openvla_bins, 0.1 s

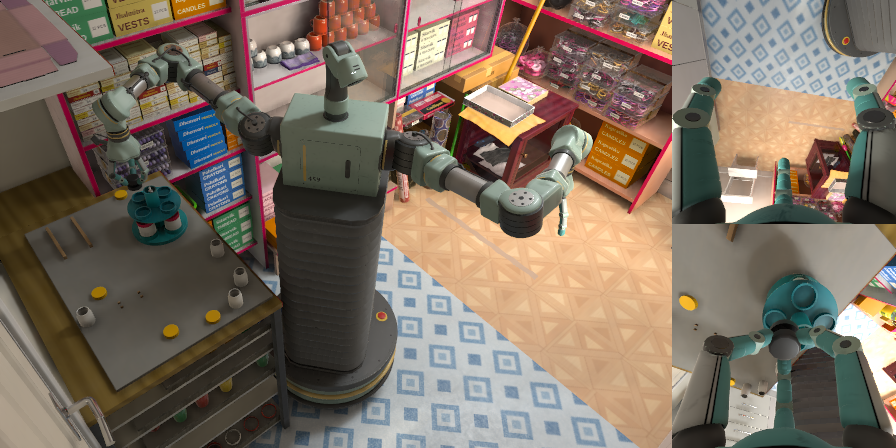R -602 -135 1587, -3 71 70, 74 -45 49, 29, tips 0 -22 145, 20 12 145, -19 12 145. L 587 -35 1517, -3 71 70, -98 -14 11, 142, tips 0 82 147, 71 -41 147, -71 -41 147. Base. Camera 1270, 3 -71 -70

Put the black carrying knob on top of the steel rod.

133 126 132 129 125 123 26 128 128 128 128 128 128 127 127 128 128 128 128 128 128 128 255 128 128 128 128 128 128 128 128 128 128 128 128
